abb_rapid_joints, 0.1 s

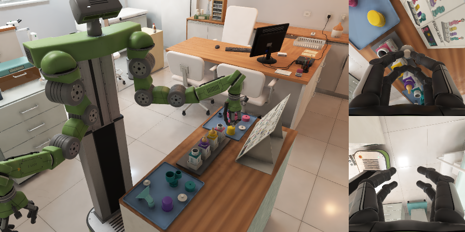R joints 64 -25 77 66 105 165 128, 248 -530 124, 1 0 -100, 5 -100 0, 44, tips 18 -30 146, 18 30 146, -18 30 147, -18 -30 146. L joints 36 2 78 38 109 160 -129, 460 473 185, 1 1 -100, 92 -39 1, 10, tips 18 13 146, 18 -13 147, -18 -4 146, -18 7 146. Torso joints 763. Base. Camera 1039 -521 952, -60 59 -55, 70 71 -1
T_ROB_R: MoveAbsJ [64.0,-24.7,77.3,65.7,105.4,165.0,128.3], vmax, fine, tool0;
T_ROB_R: g_MoveTo 43.9;
T_ROB_R: Set_thumb [18.2,-29.8,146.0];
T_ROB_R: Set_index [18.4,30.1,146.5];
T_ROB_R: Set_middle [-18.4,30.2,146.6];
T_ROB_R: Set_ring [-18.4,-30.5,146.2];
T_ROB_L: MoveAbsJ [36.2,1.8,78.1,38.0,109.5,160.0,-129.5], vmax, fine, tool0;
T_ROB_L: g_MoveTo 10.5;
T_ROB_L: Set_thumb [18.2,13.3,146.1];
T_ROB_L: Set_index [18.4,-13.2,146.5];
T_ROB_L: Set_middle [-18.4,-4.1,146.2];
T_ROB_L: Set_ring [-18.4,6.8,145.9];
Set_torso [762.7];
Set_base [0.0,0.0,0.0];

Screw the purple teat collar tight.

T_ROB_R: MoveAbsJ [63.8,-24.5,77.3,65.6,105.3,165.0,128.4], vmax, fine, tool0;
T_ROB_R: Set_thumb [18.1,-29.7,146.0];
T_ROB_R: Set_index [18.4,30.5,146.5];
T_ROB_R: Set_middle [-18.4,30.3,146.7];
T_ROB_R: Set_ring [-18.4,-31.3,146.2];
T_ROB_L: MoveAbsJ [40.3,-13.0,89.8,40.0,110.8,158.5,-140.5], vmax, fine, tool0;
T_ROB_L: g_MoveTo 0.0;
T_ROB_L: Set_thumb [18.1,3.3,142.1];
T_ROB_L: Set_index [19.4,0.9,141.3];
T_ROB_L: Set_middle [-18.4,10.5,139.2];
T_ROB_L: Set_ring [-18.4,-6.1,139.8];
Set_base [0.0,-0.1,0.0];
